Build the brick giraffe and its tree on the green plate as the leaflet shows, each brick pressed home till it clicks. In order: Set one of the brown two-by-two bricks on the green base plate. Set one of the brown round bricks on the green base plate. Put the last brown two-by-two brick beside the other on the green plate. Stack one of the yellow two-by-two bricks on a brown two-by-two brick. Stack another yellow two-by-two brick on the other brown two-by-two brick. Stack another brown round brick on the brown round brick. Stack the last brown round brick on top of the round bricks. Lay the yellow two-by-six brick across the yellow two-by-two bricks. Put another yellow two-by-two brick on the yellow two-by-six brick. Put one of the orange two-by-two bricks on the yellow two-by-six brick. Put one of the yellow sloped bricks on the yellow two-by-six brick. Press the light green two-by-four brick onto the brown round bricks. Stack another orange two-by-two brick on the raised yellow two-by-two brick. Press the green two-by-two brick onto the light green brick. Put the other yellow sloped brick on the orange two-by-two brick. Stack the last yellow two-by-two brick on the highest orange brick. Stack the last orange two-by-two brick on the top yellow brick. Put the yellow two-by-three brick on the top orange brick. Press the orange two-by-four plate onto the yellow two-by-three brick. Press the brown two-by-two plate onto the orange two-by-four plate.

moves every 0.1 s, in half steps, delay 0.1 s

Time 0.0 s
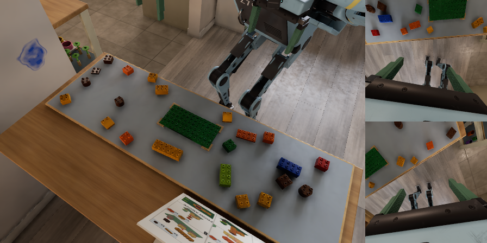C555 R472603433500600499434501575110e462562509 L557595381500600501435500576110e624562349

hold
B504499505
B516495517
B530491534
B543489548
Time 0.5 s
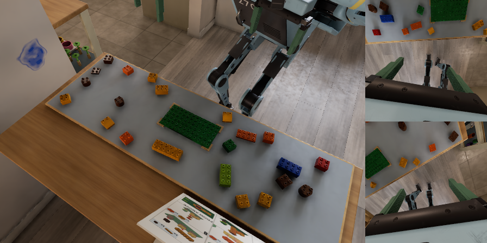C555 R471602427499600499432501573110e459562505 L558594378500600500432500573110e625562348

B551487556
B554487558
B551487556
B543489547
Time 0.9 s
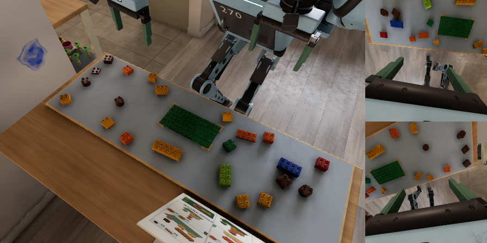C555 R462603394500600499420501560110e439562471 L556595361500600501421500561110e628562344

B531492535
B516496519
hold
hold
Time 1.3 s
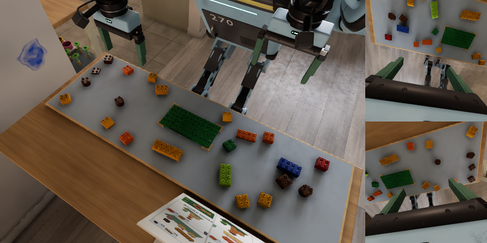C555 R460604377500600499415501553110e428562447 L557595352500600501415500553110e631562341

hold
hold
hold
hold
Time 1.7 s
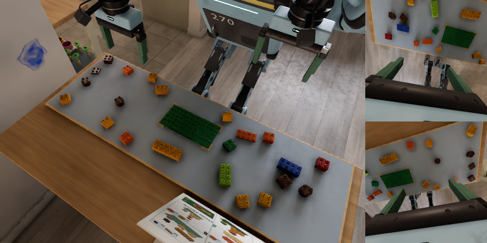C555 R461603378500600499415501553110e429562447 L558595353500600501416500554110e631562342

hold
R493514502502506501460 L503510490500506500460
R487530502503510500460 L507522477499514502460
R482546506501512498460 L511536465499516502460
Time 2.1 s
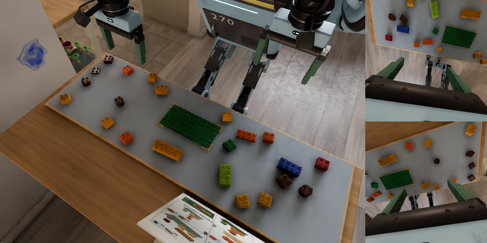C555 R460605378500600500417500555097e428562447 L558597351500600500417500556100e631562341

R475558508500512500460 L515546458498516499460
R468574510500512500472 L518558447498516499470
R464586509500512500500e482536519 L520566439500516500500
R462592507500512500500e483534520 L523572433500518500500
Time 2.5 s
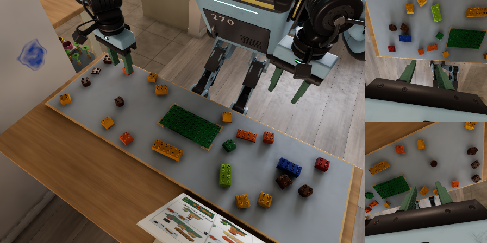C555 R454620380500600500422500563048e425569450 L562608341500600500425500566049e636570341

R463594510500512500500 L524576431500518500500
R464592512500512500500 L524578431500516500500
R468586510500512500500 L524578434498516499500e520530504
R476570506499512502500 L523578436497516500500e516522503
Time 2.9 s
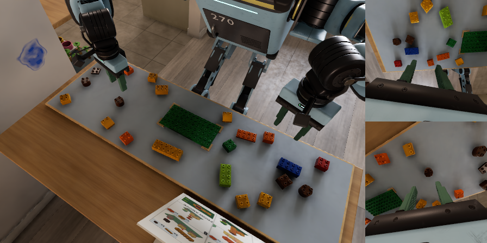C555 R446640382500600500428500570048e421578454 L567625326500600501435500576049e641579341

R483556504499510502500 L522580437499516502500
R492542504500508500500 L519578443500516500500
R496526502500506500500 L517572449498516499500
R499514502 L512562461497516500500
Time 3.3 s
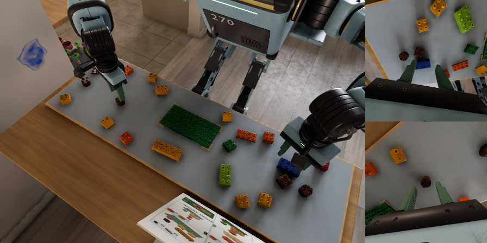C555 R443652382500600500434500575048e420584455 L572642313500600501445500583049e643585341

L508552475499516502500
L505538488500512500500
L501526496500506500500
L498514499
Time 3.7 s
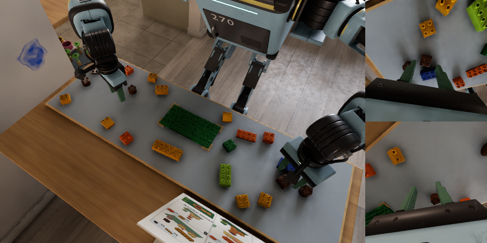C555 R442653382500600500434500575048e420585455 L574653308500600500454500589049e643590341

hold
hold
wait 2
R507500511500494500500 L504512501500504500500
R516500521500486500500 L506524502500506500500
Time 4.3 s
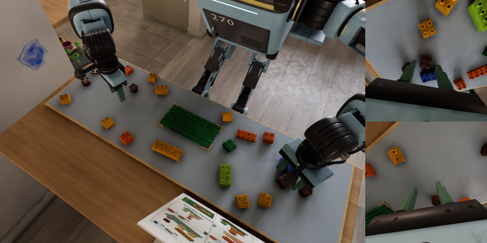C555 R442653382500600500434500575048e420585455 L573654308500600500454500589049e643590341

R524502533500484500500e493492523 L504530501
R529504543500482500500 L500528500
R534506550500482500500 L500522500
R535512548501480498500 L500514500498500499460
